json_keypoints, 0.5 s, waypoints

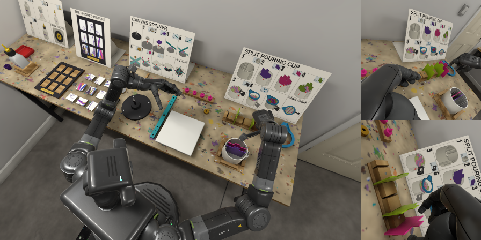R 705 -315 145, 30 -24 -92, 74 67 7, 26, tips 15 19 124, 15 75 126, 6 44 74, -10 40 66, -22 39 60. L 527 66 264, -18 -87 -46, -98 13 13, 96, tips 15 12 123, 21 -106 124, 4 -106 125, -13 -107 122, -28 -104 102. Camera 194 -228 899, 38 28 -88, 56 -83 -2
{"right": {"points": [668.6, -286.6, 256.0, 687.7, -330.5, 143.6, 721.5, -299.8, 146.7], "thumb": [14.8, 18.6, 124.5], "index": [15.5, 75.2, 125.8], "middle": [6.1, 43.5, 73.8], "ring": [-10.1, 40.3, 65.9], "little": [-21.6, 38.6, 59.6]}, "left": {"points": [548.8, 169.8, 319.4, 470.2, 73.6, 271.2, 584.2, 58.0, 256.1], "thumb": [15.0, 11.9, 123.1], "index": [21.1, -105.6, 124.2], "middle": [4.0, -106.2, 125.3], "ring": [-12.6, -106.9, 121.5], "little": [-28.1, -104.4, 102.2]}}

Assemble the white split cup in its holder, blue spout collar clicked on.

{"right": {"points": [750.3, -290.6, 252.7, 745.7, -338.2, 140.3, 790.3, -328.3, 143.6], "thumb": [14.7, 18.8, 124.5], "index": [15.4, 75.1, 125.8], "middle": [5.8, 43.2, 73.5], "ring": [-10.2, 40.2, 65.4], "little": [-21.3, 38.6, 59.7]}, "left": {"points": [548.8, 170.0, 319.3, 470.3, 73.7, 271.1, 584.2, 58.2, 256.1]}}
